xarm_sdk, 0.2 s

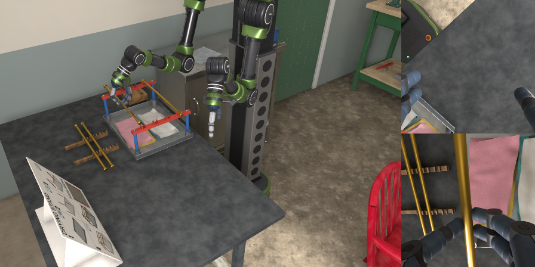R 598 -104 1008, 13 0 -99, -99 0 -13, 6, tips 0 -12 144, 12 11 147, -12 11 147. L 404 374 1077, 0 0 -100, 71 71 0, 113, tips 0 66 146, 12 -64 146, -12 -64 147. Base. Camera 1105 1302 1918, -45 -66 -61, -82 57 0
right.set_servo_cartesian([598.0, -104.1, 1007.9, -172.7, 0.2, -90.2])
right.set_gripper_position(43)
right.move_thumb(0.0, -12.3, 144.5)
right.move_index(11.5, 11.4, 146.6)
right.move_middle(-11.5, 11.1, 146.7)
left.set_servo_cartesian([404.0, 374.4, 1077.5, 179.9, -0.2, 134.9])
left.set_gripper_position(759)
left.move_thumb(0.0, 65.7, 145.7)
left.move_index(11.5, -64.0, 146.4)
left.move_middle(-11.5, -64.0, 146.8)
base.move(0.0, 0.0, 0.0)

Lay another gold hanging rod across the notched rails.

right.set_servo_cartesian([552.0, -103.5, 1009.3, -173.0, 0.2, -90.2])
right.set_gripper_position(0)
right.move_thumb(0.0, 1.3, 137.8)
right.move_index(11.5, -1.3, 141.5)
right.move_middle(-11.5, -2.6, 140.9)
left.set_servo_cartesian([403.8, 374.5, 1077.5, 179.9, -0.2, 134.9])
left.move_thumb(0.0, 64.7, 145.8)
left.move_index(11.5, -64.1, 146.3)
left.move_middle(-11.5, -64.5, 146.7)
